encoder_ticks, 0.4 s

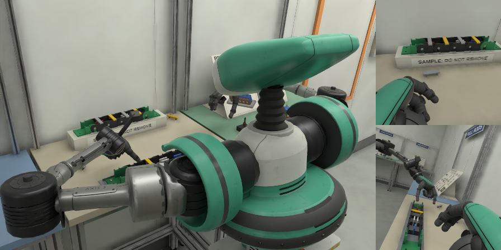R joints 85 66 -75 76 153 -84 -63, 487 -257 1027, -26 54 -80, 28 83 47, 69, tips 15 5 125, 23 89 125, 6 89 126, -10 40 66, -22 39 59. L joints 100 73 -102 127 54 -38 93, 501 135 956, 10 -60 -80, -99 -15 -1, 48, tips 15 -3 125, 15 -90 125, 7 -43 74, -10 -41 64, -22 -39 59. Torso joints 232. Base. Camera -386 555 1562, 72 -53 -45, -58 -81 4
3015,2797,1189,2912,3792,1093,1332,69,15,5,125,23,89,125,6,89,126,-10,40,66,-22,39,59,3191,2880,893,3493,2659,1613,3103,48,15,-3,125,15,-90,125,7,-43,74,-10,-41,64,-22,-39,59,232,0,0,2048

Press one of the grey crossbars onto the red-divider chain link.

3016,2797,1190,2912,3792,1093,1333,69,15,4,125,23,88,125,6,88,126,-10,40,66,-21,39,59,3203,2902,883,3435,2523,1488,3346,48,15,-3,125,15,-90,125,7,-43,74,-10,-40,65,-21,-39,60,231,0,0,2048
